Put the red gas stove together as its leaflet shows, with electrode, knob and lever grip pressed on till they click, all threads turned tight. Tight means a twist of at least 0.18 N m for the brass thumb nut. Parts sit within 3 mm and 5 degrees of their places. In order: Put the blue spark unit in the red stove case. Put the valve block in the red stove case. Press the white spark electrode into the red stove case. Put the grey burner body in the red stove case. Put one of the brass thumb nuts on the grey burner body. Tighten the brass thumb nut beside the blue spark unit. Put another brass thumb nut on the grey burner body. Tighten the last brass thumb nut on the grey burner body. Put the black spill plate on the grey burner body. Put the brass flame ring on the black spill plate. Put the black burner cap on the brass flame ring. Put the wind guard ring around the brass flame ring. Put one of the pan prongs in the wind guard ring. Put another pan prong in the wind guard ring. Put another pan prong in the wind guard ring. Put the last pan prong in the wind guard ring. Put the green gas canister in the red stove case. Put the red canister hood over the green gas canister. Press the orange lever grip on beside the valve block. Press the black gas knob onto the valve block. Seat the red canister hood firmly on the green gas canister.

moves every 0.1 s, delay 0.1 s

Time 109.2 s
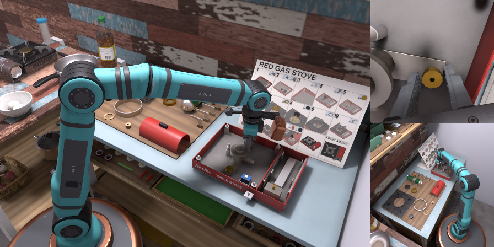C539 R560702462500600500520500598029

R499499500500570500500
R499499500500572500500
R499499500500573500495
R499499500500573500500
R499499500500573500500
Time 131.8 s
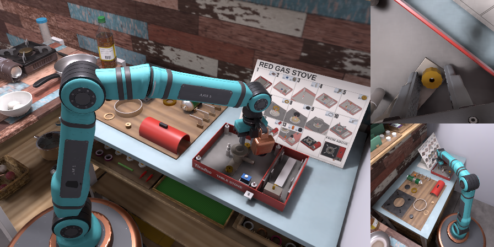C539 R560703462500600500594500534033

R499498500
hold
hold
R499499500500500499487
hold
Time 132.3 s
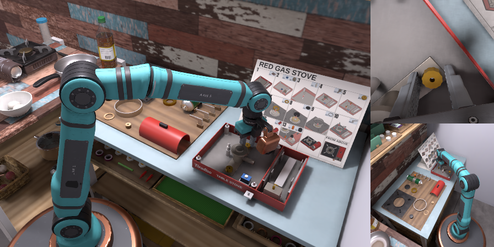C539 R560703462500600500588500547033

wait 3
R499498500500500500495
hold
hold
R499498500500520500500
R499498500500536500500
R499498500500535500500
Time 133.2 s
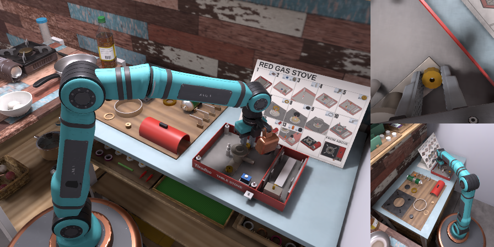C539 R560703462500600500592500539025

R499498500500522500500
hold
hold
hold
hold
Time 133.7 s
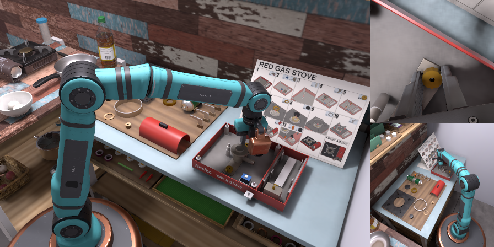C539 R560703462500600500599500515025

R499499500500520500500
R499499500500537500500
R499499500500536500500
hold
hold
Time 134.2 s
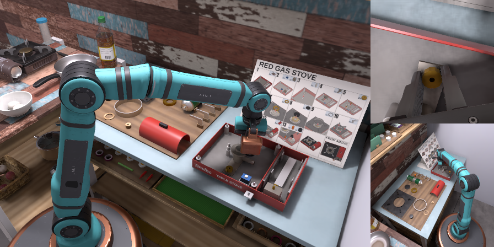C539 R560703462500600500599500483024

hold
hold
hold
R499498500500520500500
R499498500500536500500
R499498500500536500500
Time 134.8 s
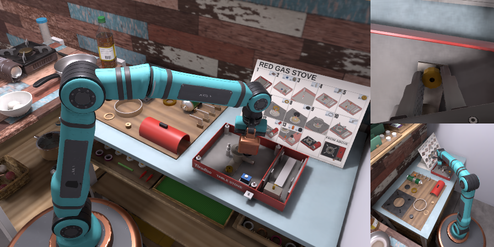C539 R560703462500600500598500479023

hold
hold
hold
hold
hold
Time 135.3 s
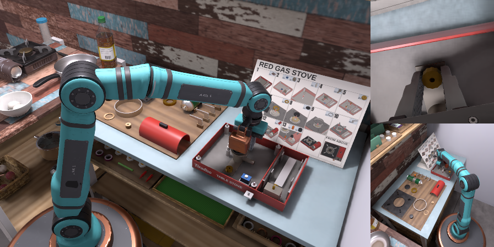C539 R560703462500600500585501448024

R499498500500501499510
R499499500500501499508
hold
R499499500500501500500
hold
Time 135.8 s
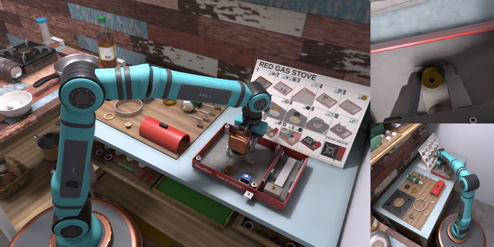C539 R560703462500600500585500447032

hold
R499497500
R498488500
R498477501
R495459504500498500500
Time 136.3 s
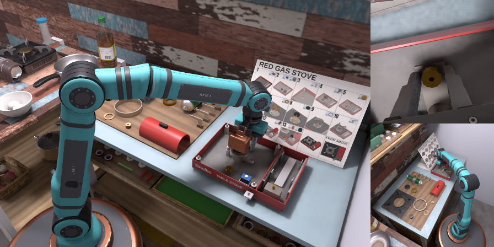C539 R560701462500600500585500447032

R490445509500496500500
R479441521500491500500
R467446533500485500500
R455463545500480500500
R447479554500476500540
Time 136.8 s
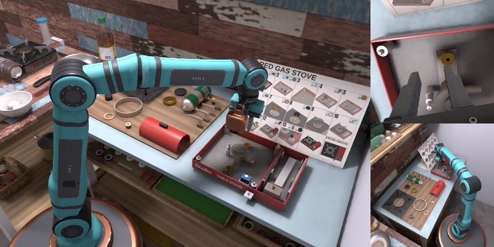C539 R553682469500600500590500456032

R443493558500474500540
R441501559500473500537
R441505560500473500500
R440506560501473500500
R441506560501473500500
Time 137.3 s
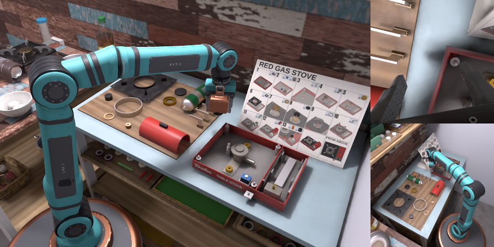C539 R531680492500600499600500491073

R441507560501473500500
R441507560500473500500
R441507560500473500500
R440507560500473501500
R440507560501473501500
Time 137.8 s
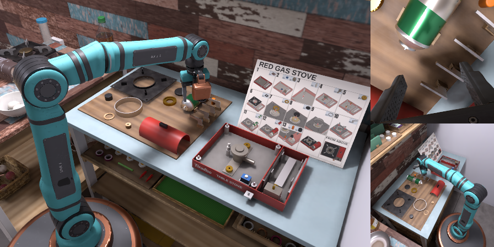C539 R510682513501600499597499524073

R441507561501473501500
R441507561501473501500
R441507560501473500500
R441507560501473500500
R441507560501473500500
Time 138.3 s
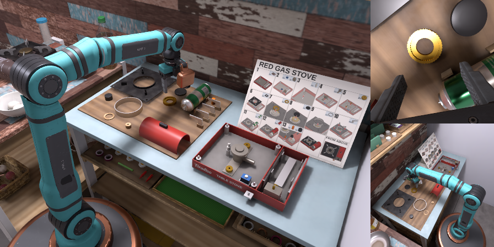C539 R484686539501600500579500561073

R442507560500473501500
R442507560500473501500
R442507560500474501500
R444508557501475501500
R449508552501477501500
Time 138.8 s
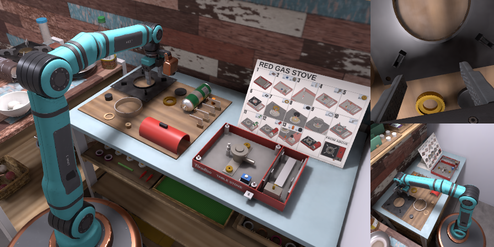C539 R461689563501600499552500586073

R461511540501482500500
R473513528501488500500
R485511515501493500500
hold
hold
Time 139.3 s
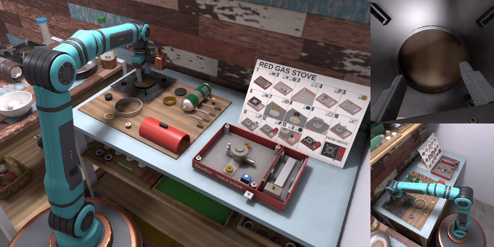C539 R448693577501600500533500594073

hold
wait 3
R501499498
hold
hold
hold
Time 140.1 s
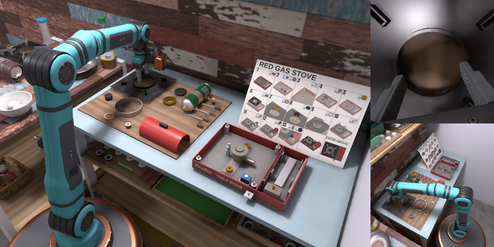C539 R448694577501600500533500595073

hold
R501508498
R501517498
R500525498
R500526499
R500518499
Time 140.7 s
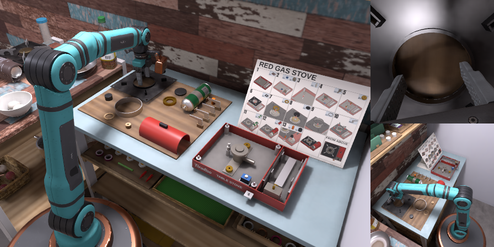C539 R448699577500600500533500595073

R500510499
hold
hold
hold
R500499499500500500517
hold
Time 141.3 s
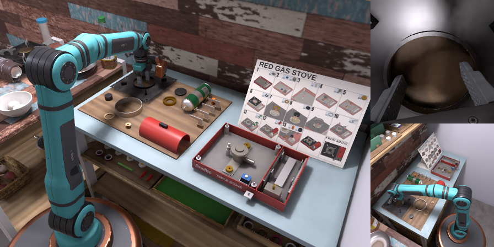C539 R448703577501600500533500595073

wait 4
R500497499
R500488498
R501475498
R503455494
R508441488
